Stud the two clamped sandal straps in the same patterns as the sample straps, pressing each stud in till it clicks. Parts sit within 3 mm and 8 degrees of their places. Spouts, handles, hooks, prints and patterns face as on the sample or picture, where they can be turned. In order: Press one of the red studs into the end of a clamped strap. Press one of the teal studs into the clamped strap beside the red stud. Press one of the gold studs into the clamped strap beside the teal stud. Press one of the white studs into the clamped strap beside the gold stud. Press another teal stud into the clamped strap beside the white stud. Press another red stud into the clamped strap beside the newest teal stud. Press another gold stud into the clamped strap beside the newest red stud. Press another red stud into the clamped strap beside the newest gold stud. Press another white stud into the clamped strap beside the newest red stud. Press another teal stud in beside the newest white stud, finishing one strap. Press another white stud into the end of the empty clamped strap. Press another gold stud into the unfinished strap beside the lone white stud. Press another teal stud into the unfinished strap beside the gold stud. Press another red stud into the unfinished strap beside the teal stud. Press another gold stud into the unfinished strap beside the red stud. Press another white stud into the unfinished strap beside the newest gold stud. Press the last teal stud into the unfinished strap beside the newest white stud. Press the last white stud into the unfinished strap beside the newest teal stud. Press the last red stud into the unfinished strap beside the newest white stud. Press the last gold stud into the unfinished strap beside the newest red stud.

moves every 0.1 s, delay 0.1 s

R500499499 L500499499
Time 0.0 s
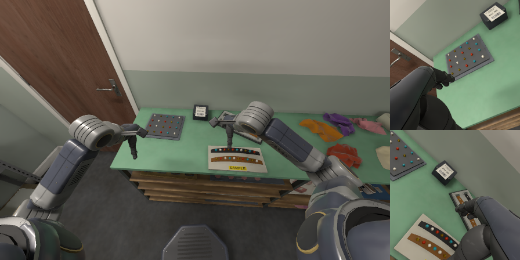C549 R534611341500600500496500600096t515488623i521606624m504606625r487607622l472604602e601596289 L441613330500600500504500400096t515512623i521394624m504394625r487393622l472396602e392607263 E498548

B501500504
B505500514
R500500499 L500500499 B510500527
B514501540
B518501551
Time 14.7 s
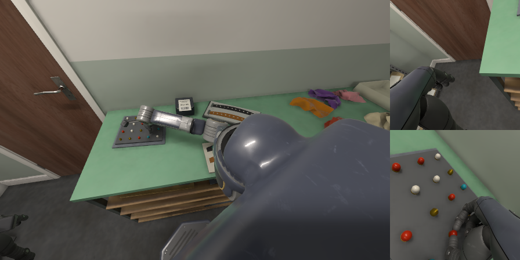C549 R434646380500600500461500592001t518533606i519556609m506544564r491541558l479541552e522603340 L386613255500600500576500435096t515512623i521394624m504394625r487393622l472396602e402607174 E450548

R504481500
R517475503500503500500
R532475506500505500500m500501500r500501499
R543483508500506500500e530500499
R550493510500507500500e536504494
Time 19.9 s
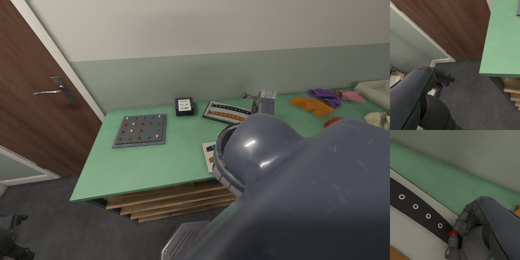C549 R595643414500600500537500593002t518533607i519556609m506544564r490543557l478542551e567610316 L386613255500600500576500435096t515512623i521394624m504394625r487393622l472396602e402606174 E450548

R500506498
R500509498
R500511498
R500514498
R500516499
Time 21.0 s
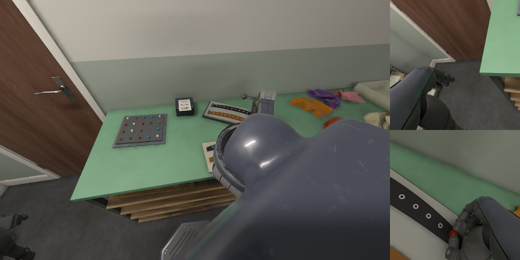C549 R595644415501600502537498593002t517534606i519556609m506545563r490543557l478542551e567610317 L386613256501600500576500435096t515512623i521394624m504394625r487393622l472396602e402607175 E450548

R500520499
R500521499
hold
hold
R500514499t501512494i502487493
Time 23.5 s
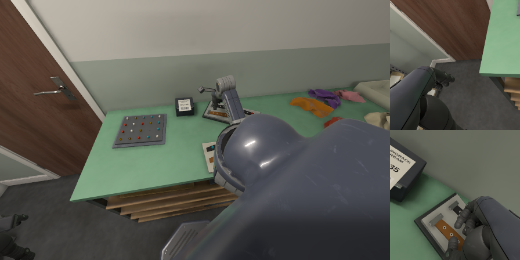C549 R520623405501600500495500600007t517531607i518562608m507544574r490541566l479539559e554615321 L386613255500600500576500435096t515512623i521394624m504394625r487393622l472396602e402607174 E450548

R447499492500491500500e486498512
R447500492500491501500e484498513
R447500492500492501500e482496514
R447499492500492500500
R447499493500492500500
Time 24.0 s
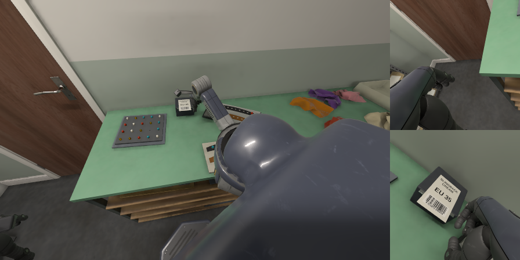C549 R492623401501600500480500598007t517531607i518562608m507544574r490541566l479539559e545613328 L386613255500600500576500435096t515512623i521394624m504394625r487393622l472396602e402606174 E450548

R447499493500492501500
R448499492500492501500
R448499492500493500500
R447500492501493500500e474488514
R448505493501493501500
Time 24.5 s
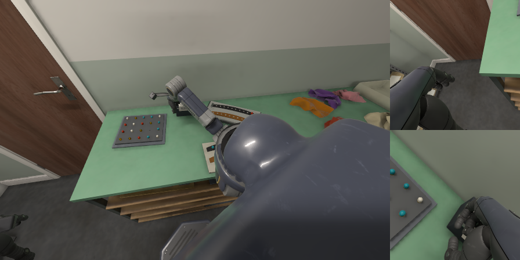C549 R462624397501600500466500594007t517531607i518562608m507544574r490541566l479539559e531608336 L386613255500600500576500435096t515512623i521394624m504394625r487393622l472396602e402607174 E450548

R453513493500495501500
R464526494500497500500
R477536496
R490533498
R497522499
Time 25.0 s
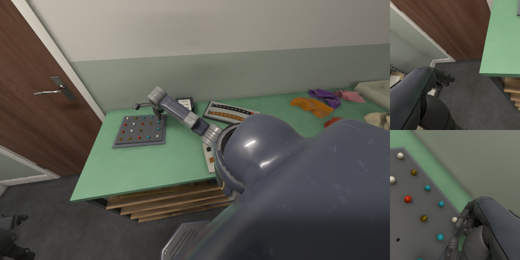C549 R445638395501600499461501592007t517531607i518562608m507544574r490541566l479539559e522610335 L386613255500600500576500435096t515512623i521394624m504394625r487393622l472396602e402607174 E450548

R500510499
hold
hold
R501504499
R502509499
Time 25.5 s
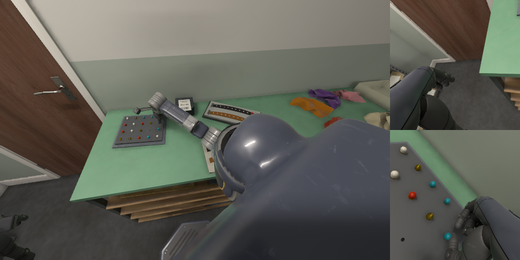C549 R445641395500600500461500592007t517531607i518562608m507544574r490541566l479539559e522611334 L386613255500600500576500435096t515512623i521394624m504394625r487393622l472396602e402607174 E450548

R502510499
R501508499t500504500i500495500e502501499
R500506499t500505500i501495500e502499501
Ri501494500
R501500500t500499500i500499500
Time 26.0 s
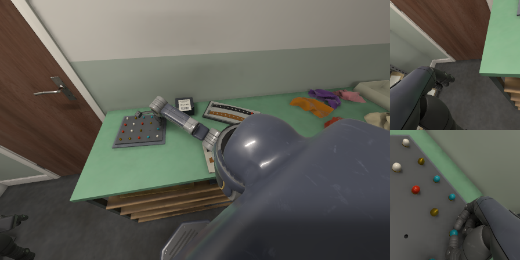C549 R445645395500600500461500592001t517535607i518558609m507544574r490541566l479539559e523612333 L386613255500600500576500435096t515512623i521394624m504394625r487393622l472396602e402607174 E450548

Rt500500498i500497498
Rt501503497i501495497m500500497r500500497l500500498
Rt501506497i501494497l501500497
Rm500500497r500500497
Rt501507497i501493497m500500497r500500497l501501498
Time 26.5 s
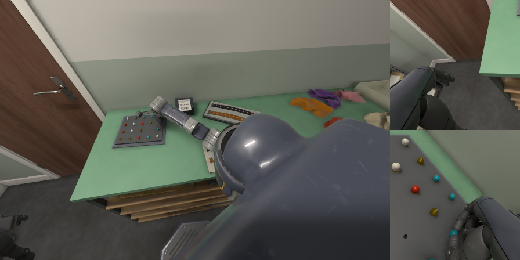C549 R445646395500600500461500592001t517534606i518557608m507544571r490540563l479539556e523612333 L386613255500600500576500435096t515512623i521394624m504394625r487393622l472396602e402607174 E450548

R501498499m500500497r500500497l501500498
R501491499m500500497r500500497l500500498
R501480499m500500497r500500497l500500498
R504467500500503500500
R510458501500505500500m500500497r500501498l500501498
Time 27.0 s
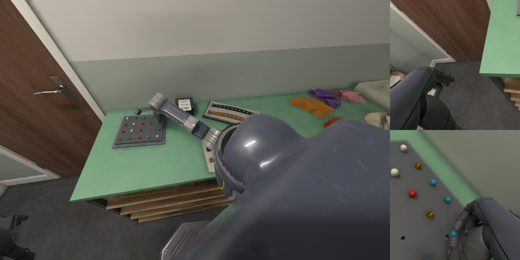C549 R446635395500600500464500593001t518534606i518557608m507544566r490540558l479540553e522610335 L386613255500600500576500435096t515512623i521394624m504394625r487393622l472396602e402607174 E450548

R523459503500506500500
R536467505500507500500
R545481506500507500500m500501498r499501499l500501499e523500499
R551493507500507500500e528505494
R553499507499508500500e527508490
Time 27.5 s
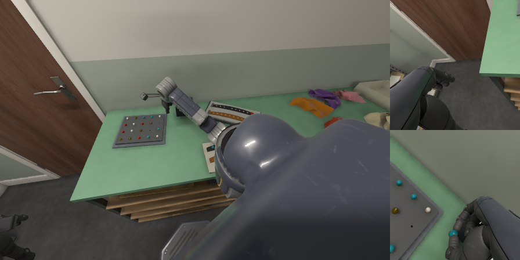C549 R469623398500600500477500597002t518534606i518557608m507545563r490542557l478542551e532609335 L386613255500600500576500435096t515512623i521394624m504394625r487393622l472396602e402607174 E450548

R552500507499508500500r500501499e524508489
R552500507500508499500e522507488
R552499507500508499500e521506488
R552499507500509500500e520505488
R552499508500509500500e519504489
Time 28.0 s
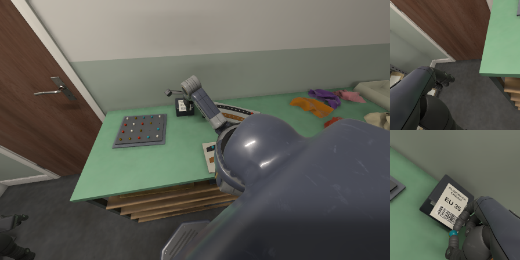C549 R495623402500600500491500600002t518534606i518557608m507545563r490543556l478542551e545613328 L386613255500600500576500435096t515512623i521394624m504394625r487393622l472396602e402607174 E450548

R552500507500509500500
R552500507500509500500
R552499507500509499500
R553499507500509499500
R553499507500508500500e516497493
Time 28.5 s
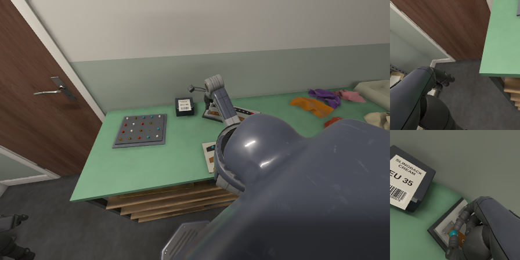C549 R524624407500600499509500600002t518534606i518557608m507545563r490543556l478542551e553614322 L386613255500600500576500435096t515512623i521394624m504394625r487393622l472396602e402607174 E450548

R552499508500508500500e516496494
R552499507500509499500e514496495
R552499507501508499500e513495496
R552499507501508500500
R552499507500508500500
